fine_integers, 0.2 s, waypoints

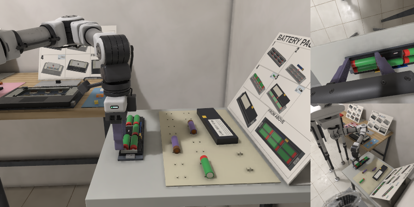R 620 12 33, 0 0 -100, -7 100 0, 64. Camera 739 -548 340, -5 93 -35, 100 4 -2
61978,1226,3345,1038,-31395,24,6408

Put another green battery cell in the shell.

61977,1224,3045,1037,-31401,26,7808
